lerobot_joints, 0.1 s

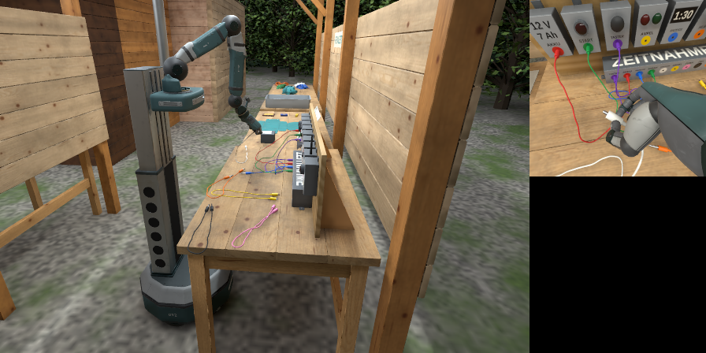R joints -27 50 135 -37 74, 416 226 1036, -1 65 -76, 80 -45 -39, 1, tips 18 35 106, 18 57 108, 6 45 63. Torso joints 915. Base. Camera 622 -1512 1509, -8 92 -39, 100 9 1
{"j1.pos": -27.5, "j2.pos": 49.7, "j3.pos": 135.0, "j4.pos": -37.0, "j5.pos": 74.2, "grip.pos": 1, "thumb_x.pos": 17.8, "thumb_y.pos": 34.6, "thumb_z.pos": 105.6, "index_x.pos": 18.5, "index_y.pos": 57.1, "index_z.pos": 107.6, "middle_x.pos": 6.4, "middle_y.pos": 44.6, "middle_z.pos": 63.2, "t1.pos": 914.7, "forward.pos": 0.0, "left.pos": 0.0, "turn_left.pos": 0.0}

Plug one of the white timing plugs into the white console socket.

{"j1.pos": -18.7, "j2.pos": 54.2, "j3.pos": 131.8, "j4.pos": -34.9, "j5.pos": 78.7, "grip.pos": 0, "thumb_x.pos": 19.3, "thumb_y.pos": 45.2, "thumb_z.pos": 99.9, "index_x.pos": 20.3, "index_y.pos": 46.9, "index_z.pos": 101.8, "middle_x.pos": 6.4, "middle_y.pos": 44.6, "middle_z.pos": 63.1, "t1.pos": 914.7, "forward.pos": 0.0, "left.pos": 0.0, "turn_left.pos": 0.0}
